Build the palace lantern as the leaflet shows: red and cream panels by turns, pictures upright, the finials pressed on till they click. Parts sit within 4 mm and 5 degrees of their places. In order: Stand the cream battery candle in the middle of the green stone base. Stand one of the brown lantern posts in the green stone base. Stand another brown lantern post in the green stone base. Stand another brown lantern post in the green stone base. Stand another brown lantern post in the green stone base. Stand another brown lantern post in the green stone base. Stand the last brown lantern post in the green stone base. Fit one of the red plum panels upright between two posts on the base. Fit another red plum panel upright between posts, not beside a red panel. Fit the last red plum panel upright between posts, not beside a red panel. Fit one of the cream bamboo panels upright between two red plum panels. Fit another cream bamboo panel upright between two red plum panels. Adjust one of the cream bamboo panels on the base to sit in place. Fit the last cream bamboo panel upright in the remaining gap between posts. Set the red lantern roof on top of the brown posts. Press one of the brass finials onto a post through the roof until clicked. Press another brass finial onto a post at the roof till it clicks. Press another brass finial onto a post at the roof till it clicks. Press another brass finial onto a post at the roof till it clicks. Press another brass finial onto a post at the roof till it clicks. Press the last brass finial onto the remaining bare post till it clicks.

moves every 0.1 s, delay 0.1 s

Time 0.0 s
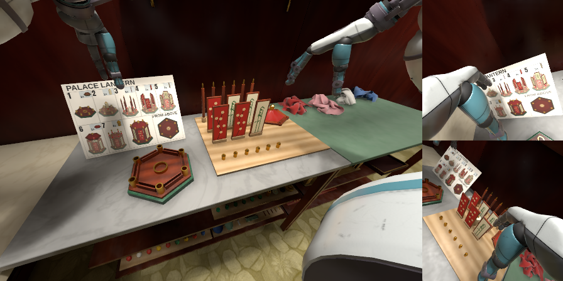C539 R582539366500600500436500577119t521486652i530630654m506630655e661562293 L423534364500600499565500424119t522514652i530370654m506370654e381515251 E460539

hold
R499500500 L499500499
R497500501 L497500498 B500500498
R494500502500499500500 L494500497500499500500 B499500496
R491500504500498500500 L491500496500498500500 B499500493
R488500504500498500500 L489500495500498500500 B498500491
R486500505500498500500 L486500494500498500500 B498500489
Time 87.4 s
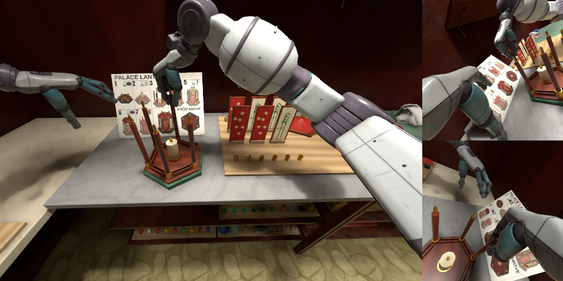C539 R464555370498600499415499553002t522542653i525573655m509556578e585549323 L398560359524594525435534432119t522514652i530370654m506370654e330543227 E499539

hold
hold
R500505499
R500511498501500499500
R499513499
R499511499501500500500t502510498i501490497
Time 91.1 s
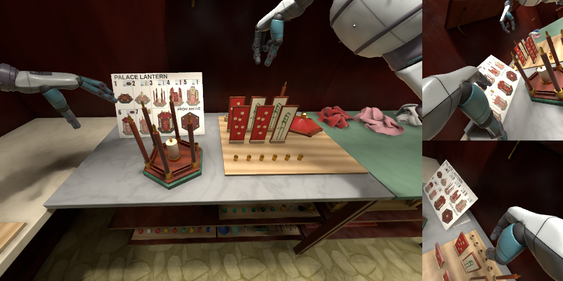C539 R551527399500600499449500586012t522535653i523580655m509554593e623535305 L398560359524594525435534432119t522514652i530370654m506370654e330544227 E499539

R547509523500508499500e510501492
R545511526500507499500
R543512527501506499500
R540516529501504499500
R538519530501503499500
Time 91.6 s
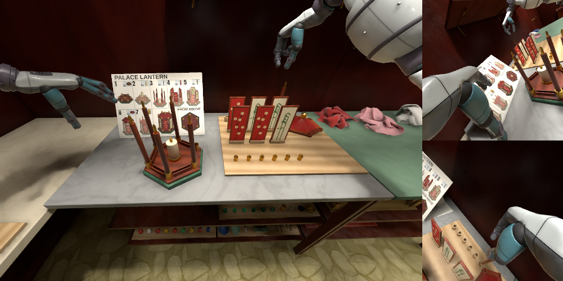C539 R576532413500600499461501592012t522535653i523580655m509554593e628535302 L398560359524594525435534432119t522514652i530370654m506370654e330543227 E499539

R533525528
R527528524500501499500
R517526516e499508500
R507521507501501500500e504507498
R501511502
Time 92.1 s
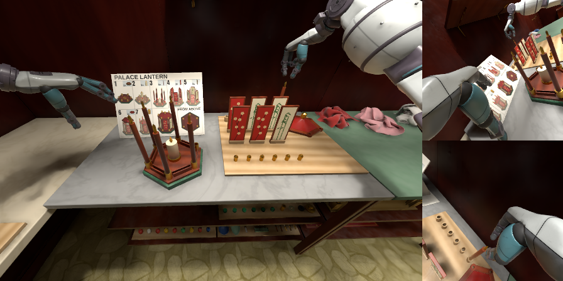C539 R591545425500600498463502593012t522535653i523580655m509554593e625538303 L398560359524594525435534432119t522514652i530370654m506370654e330543227 E499539

hold
R499500500
hold
hold
hold
R500507500
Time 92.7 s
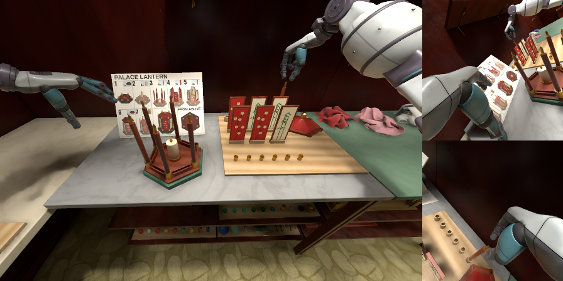C539 R591547425500600499464501593012t522535653i523580655m509554593e626539303 L398560359524594525435534432119t522514652i530370654m506370654e330543227 E499539

R500514500
R500523500
R500527501
R500529501500499500500
R500527500t500501500i500498500
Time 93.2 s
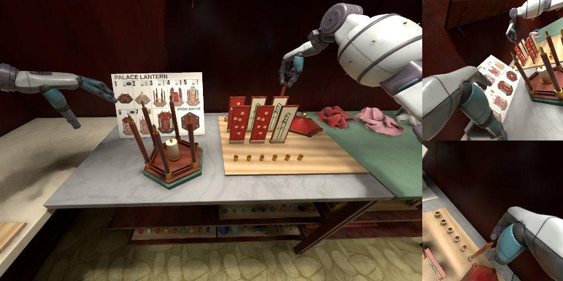C539 R591556425500600499464501593012t522535653i523580655m509554593e628544301 L398560359524594525435534432119t522514652i530370654m506370654e330543227 E499539

R500522500t500504500i501495500
R500515500i501494500
R500508500t500504500i501494500
Rt499503500i500495500
Rt499503500i500495500
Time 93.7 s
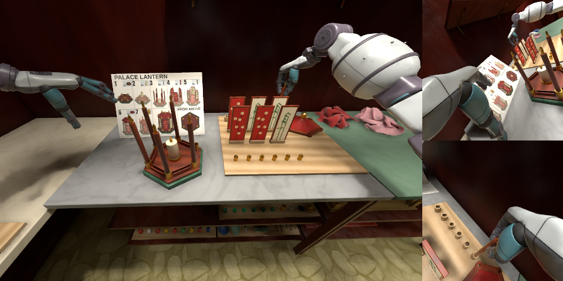C539 R591566425500600499463501593005t522539653i524575655m509554593e629550300 L398560359524594525435534432119t522514652i530370654m506370654e330543227 E499539

Rt500501500i500497499
Rt501507498i501492497m500500497
R500501500t502512496i502488495m500499496
Rt502513496i502487496
Rt502514496i502487496m500500496
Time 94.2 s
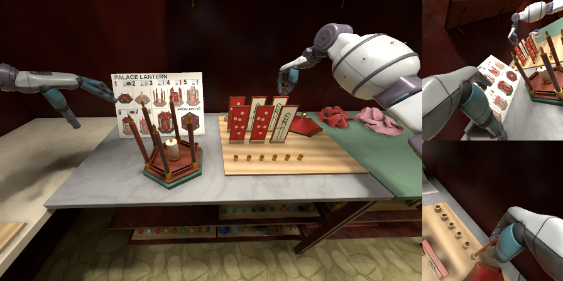C539 R591566425500600499463501593002t521540653i524571655m509554590e629550300 L398560359524594525435534432119t522514652i530370654m506370654e330543227 E499539

Rm500500496
Rm500500496
R500498500m500500496e501497499
R500491500e501492499
R500481500m500500496
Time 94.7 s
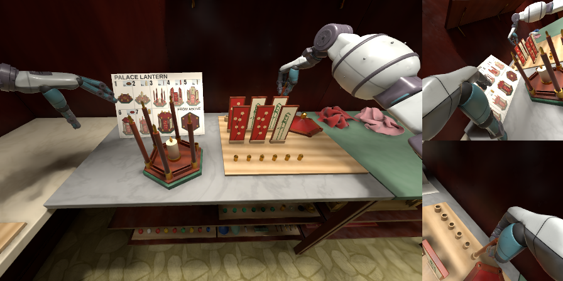C539 R590566425500600499463501593002t521540653i524571655m509554585e629550300 L398560359524594525435534432119t522514652i530370654m506370654e330543227 E499539

R500471500
R498466499m500500496
R491462498
R481461496500499500500m500501498
R467466494500498500500
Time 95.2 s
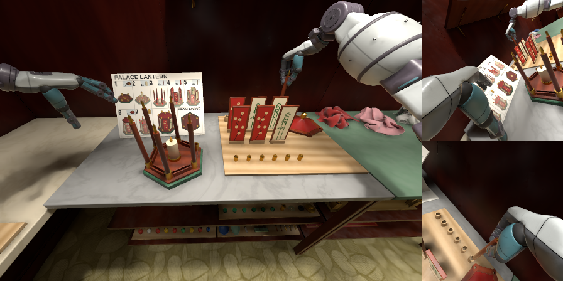C539 R589551425500600499463501593002t521541653i524571655m509554580e627542302 L398560359524594525435534432119t522514652i530370654m506370654e330543227 E499539

R458474491500497499500e488487509
R452482490500496499500e488492508
R450487490500496500500e488493508
R449492489500497501500
R449494488500497501500
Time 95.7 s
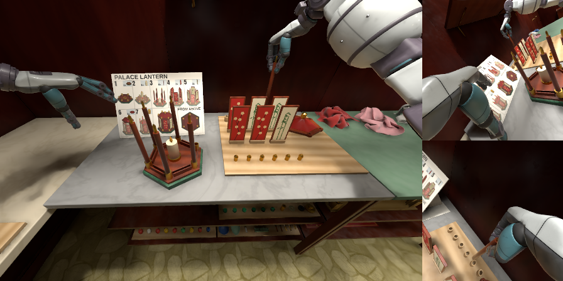C539 R567538420501600499458501591002t521541653i524571655m509555579e620536307 L398560359524594525435534432119t522514652i530370654m506370654e330543227 E499539

R450496488500496501500
R449497488500495501500
R449497487499495500500e483498509
R449497485499495500500e483496509
R451495483500495501500e483499509
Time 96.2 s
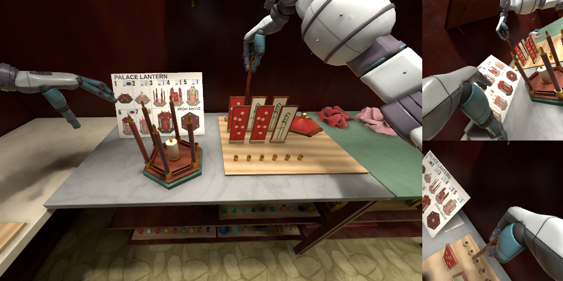C539 R539535413500600499451500587002t521541653i524571655m509555579e612536312 L398560359524594525435534432119t522514652i530370654m506370654e330543227 E499539

R452496480500494501500e483500509
R454495476500494501500e486499507
R457496471500493501500e490500505
R461495466500492501500e492501504
R465495461500492501500e496500502
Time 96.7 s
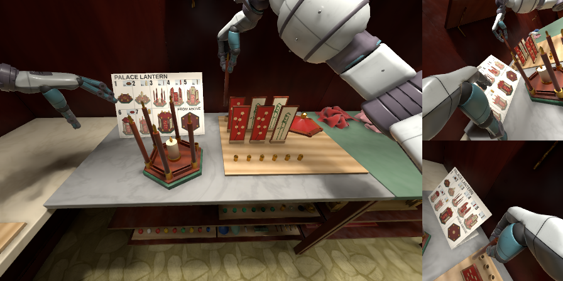C539 R514533401499600500442500581002t521541653i524571655m509555579e604535316 L398560359524594525435534432119t522514652i530370654m506370654e330543227 E499539

R469497458500492500500
R471500457499492500500
R472504456499493501500
R474509457499494501500
R476516458499496501500
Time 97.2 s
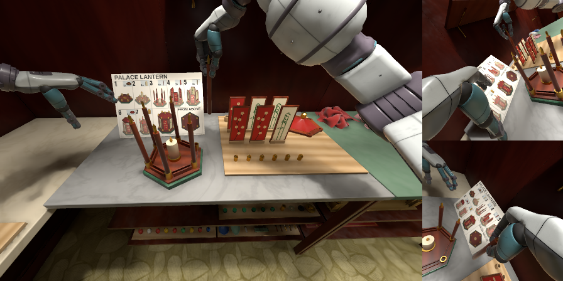C539 R496533379499600501431499572002t521541653i524571655m509555579e603537317 L398560359524594525435534432119t522514652i530370654m506370654e330543227 E499539

R478522460499497501500e502512499
R482530466e504515498
R487534474499499500500e504518498
R493531485e503518498
R497523495e503513498
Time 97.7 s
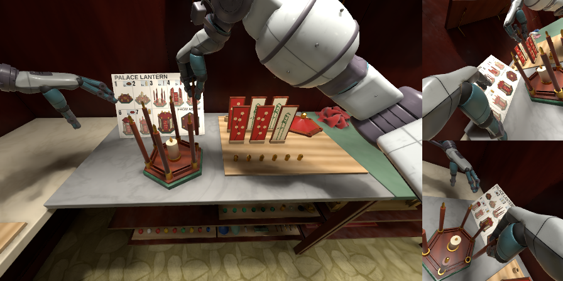C539 R485546359499600500427499569002t521541653i524571655m509555579e604545316 L398560359524594525435534432119t522514652i530370654m506370654e330543227 E499539

R499512499
hold
hold
hold
R499501500
R498502500
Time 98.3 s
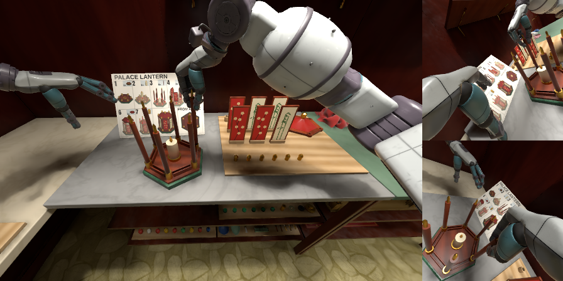C539 R484552358498600500427499569002t521541653i524571655m509555579e605548316 L398560359524594525435534432119t522514652i530370654m506370654e330543227 E499539

R499503500
R500504500
R500506500
R500506500
R500504500
